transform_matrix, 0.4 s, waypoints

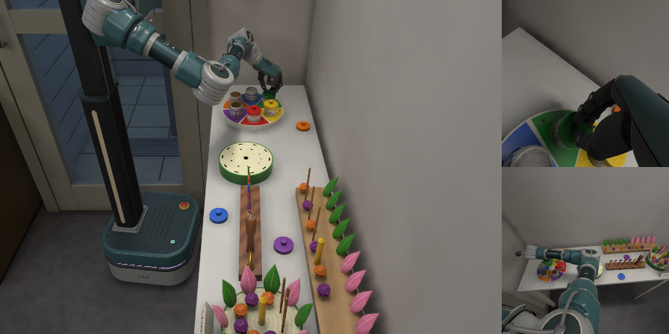R 501 135 82, 1 0 -100, 99 13 1, 7, tips 14 33 124, 23 54 125, 6 57 124, -10 43 56, -22 42 51. Base. Camera 560 -1229 841, -7 76 -64, 99 10 2
matrix: -0.126 0.992 0.008 0.501 0.992 0.126 0.004 0.135 0.003 0.008 -1.000 0.082; gripper: 0.007; thumb: 0.014 0.033 0.124; index: 0.023 0.054 0.125; middle: 0.006 0.057 0.124; ring: -0.010 0.043 0.056; little: -0.022 0.042 0.051
base: 0.000 0.000 0.000

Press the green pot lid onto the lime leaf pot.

matrix: -0.126 0.992 0.003 0.501 0.992 0.126 0.000 0.135 0.000 0.003 -1.000 0.079; gripper: 0.000; thumb: 0.015 0.041 0.122; index: 0.022 0.051 0.124; middle: 0.006 0.054 0.123; ring: -0.011 0.042 0.057; little: -0.021 0.041 0.051
